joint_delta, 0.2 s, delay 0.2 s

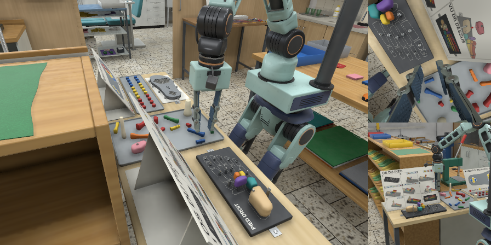R joints 0 28 31 102 -18 54 -40, 475 201 1010, 2 0 -100, 98 -18 2, 30. Torso joints 391. Base. Camera 764 697 1389, -34 -76 -55, -92 39 3

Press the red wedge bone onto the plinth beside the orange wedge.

R603492465558488423414500 B500500500
